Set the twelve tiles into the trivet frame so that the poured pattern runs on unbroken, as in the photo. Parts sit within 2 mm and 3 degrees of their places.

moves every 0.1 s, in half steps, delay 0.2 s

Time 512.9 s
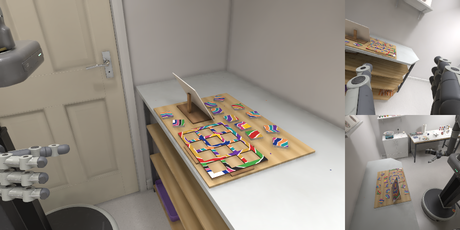C529 R428579351597512520523468408152t500408676i530590678m500590678r470590678e367472333

hold
Ri500503499r500503499
Ri500513494r500513494
Ri500520490r500520490
Ri500528483r500528483
Ri500522485r500522485
Ri500512491r500512491
Ri500506495r500506495
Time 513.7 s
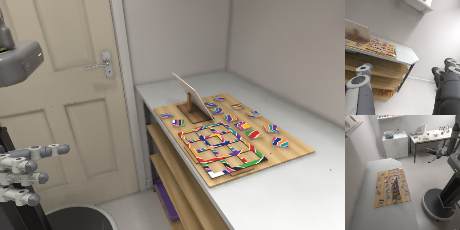C529 R428579351597512520523468408152t500407676i530619662m500590678r470619662e367472333

hold
hold
Ri500502498r500502498 B504500497
B515500489
B529499478
Ri500503497r500503497 B542499468
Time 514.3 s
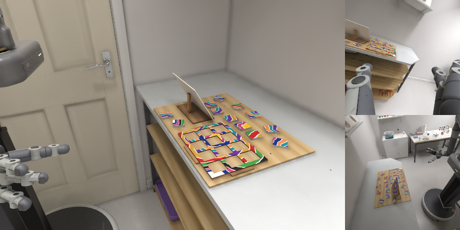C529 R429579351597512519522468408152t500407676i530623659m500590678r470623659e369472333

B551498462
B557498458
R498500498 B558498457
B555498459
B549498463
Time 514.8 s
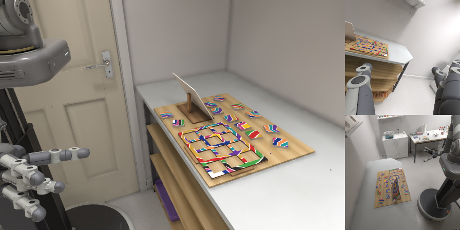C529 R445579344599512506510468406152t500407676i530623659m500590678r470623659e383472335

R498500500 B539499471
B526499481
B512500491
R496498501
hold
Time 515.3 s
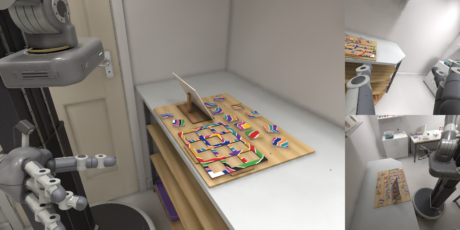C529 R457579337599512495499468405152t500407676i530623659m500590678r470623659e393472335

hold
hold
hold
hold
R515496509501486504500t500507500i500502498m500494500r500502498
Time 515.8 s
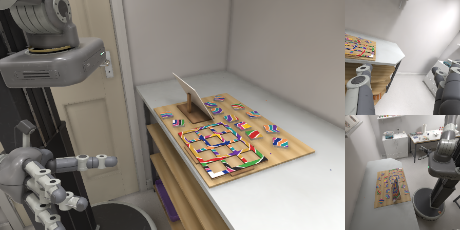C529 R457579337599512495499468405152t500407676i530623659m500590678r470623659e393472335

R533490516502470508500t500512500m500488500
R556482527503454514500t500511500m500489500
R573476537505440519500t500509499m500490499
R585472542504434526500t500507499m500490499
R592472547502434531500t500507500m500489500
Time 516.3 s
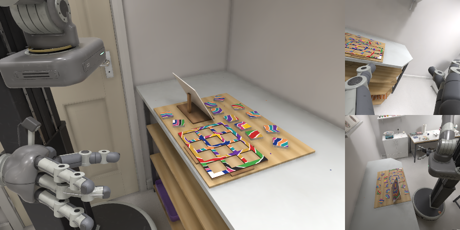C529 R466576343596519521526471408136t500419676i530622660m500578679r470622660e411463337

R598472551498436533500t500507500m500488500e605440556
R601470557495438536500t500507500m500487500e570446556
R602470559488444540500t500507500m500488500e556450556
R604470560484450541500t500508499m500488500e555460552
R604472558479458538500t500508500m500488500e551472547
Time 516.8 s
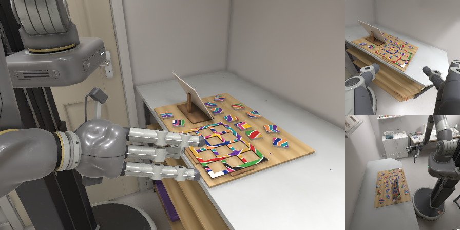C529 R491569358555545570581489443108t500429676i530622660m500560678r470622660e437448351

R599476557475464533500t500509500m500488495e563480552
R595478558474470529500t500509500m500488490
R596480562471476526500t500510500m500487483
R599484566467480523500t500510500m500496493
R602486567464482522500t500510500m500497493
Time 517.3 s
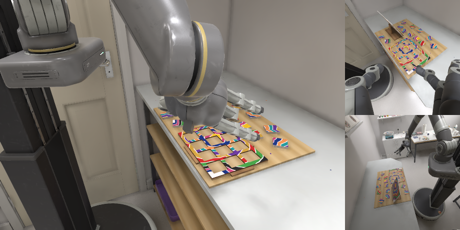C529 R518563374509572569596511476077t500440676i530622660m500541671r470622660e457443368

R604490568463488516500t500511493m500499496
R605498570461492510500t500512489
R603506571462496506500t500512484
R602514569466498503500t500510491m500497499
R599526566467502498500t500508501i500500499m500489497r500500499
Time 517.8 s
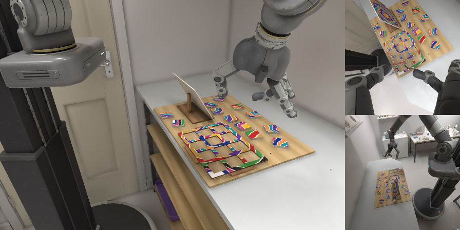C529 R546561392488591540596520483054t500457669i530622660m500535660r470622660e478445392

R597540564469504493500t500498501i500503497m500500501r500503497
R590556560473506490500t500499496m500502501
R582572553477506489500t500498495i500505496m500506502r500505496
R569588544481506488500i500505496m500503500r500505496
R556602535484508487500t500499499i500505496r500505496
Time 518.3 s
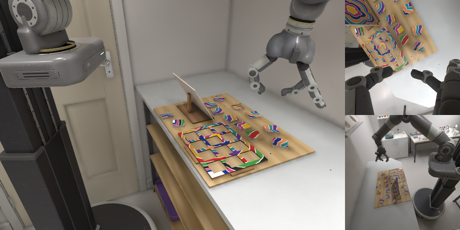C529 R573571410491599513596512476045t500464661i530620661m500532660r470620661e494459412

R541612525486508487500t500500499i500502498r500502498
R529620515489506488500t500500499
R517616508493504489500
R507602502496504493500
R501576498
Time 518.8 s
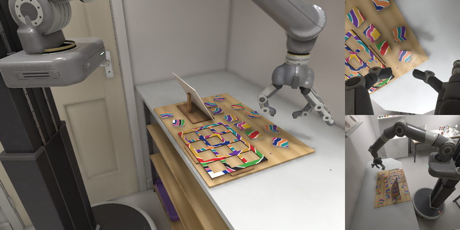C529 R586600419500600500595500469048t500464658i530624657m500534660r470624657e504479422

R499548494
R499522494
R497508497500500498500
hold
hold
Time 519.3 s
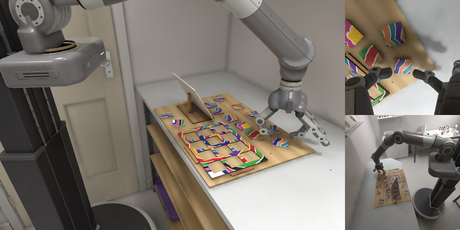C529 R587615419503600499595497468048t500463658i530625657m500534660r470625657e506487423

hold
R501514498
R501528498
R501530498
R500520498t500503500m500496500
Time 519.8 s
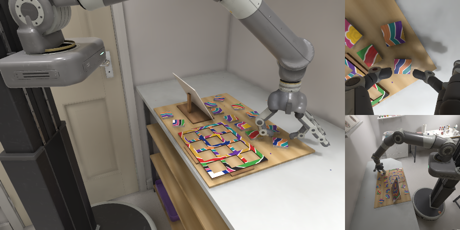C529 R587617419503600499595497468048t500463658i530625657m500534660r470625657e506489423

R500508500t500504500m500495500
Rm500495500
Rt500504500m500495500
Rm500499500
Rt500503499i500495504m500497499r500495504
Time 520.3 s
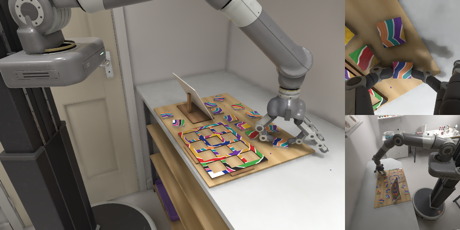C529 R587620419503600499595497468040t500467658i530625657m500530660r470625657e507491422

Ri500493506r500493506
R500490500t500503499i500493506m500496498r500493506
R496478501502498500500i500492506r500492506
R479472505501488498500i500493505r500493505
R453474510501478498500
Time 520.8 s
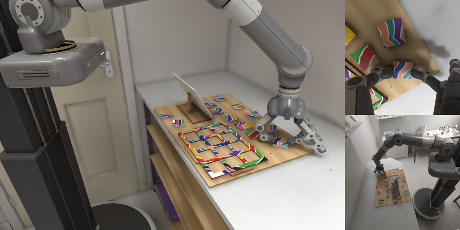C529 R587618419503600499595496469039t500467658i530617664m500530660r470617664e506489422

R428478518501468498500i500494504r500494504
R409482523501458498500
R396488529503452497500
R390492528506448499500
R395500527504452499500
